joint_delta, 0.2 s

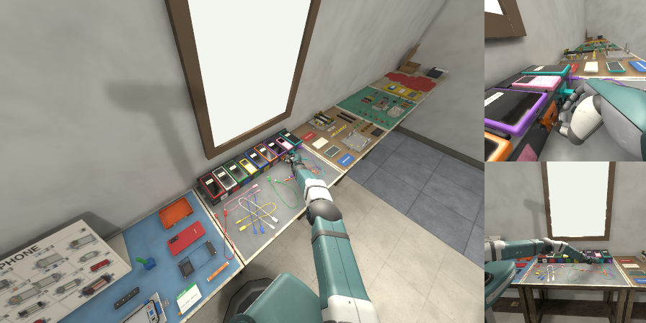R joints -43 89 38 -6 62, 653 604 24, 3 75 -66, 100 -3 2, 0, tips 18 36 107, 19 58 108, 7 44 75. Torso joints 698. Base. Head 52 50. Camera -13 234 825, 40 51 -77, 79 -62 0

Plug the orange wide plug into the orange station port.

R501510487503500500t500500500i499499500m500500500 B500500500
